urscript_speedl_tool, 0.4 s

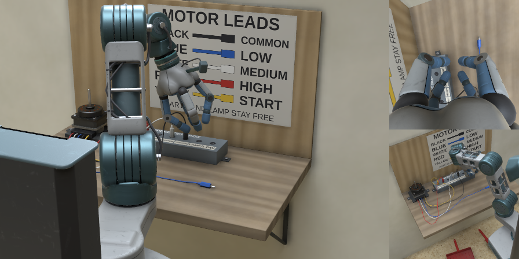R 1 588 1537, 39 92 -7, -90 37 -21, 32, tips 0 -26 157, 26 0 158, 0 26 157, -26 0 157. Camera 719, 0 37 93, 100 0 0

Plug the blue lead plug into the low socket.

speedl(in_tool([0.147, 0.035, 0.105, 0.40, 0.48, -0.15]), a=5)
rq_move(204)
set_thumb([0.000, 0.000, 0.000])
set_index([0.000, 0.000, 0.000])
set_middle([0.000, 0.000, 0.000])
set_ring([0.000, 0.000, 0.000])
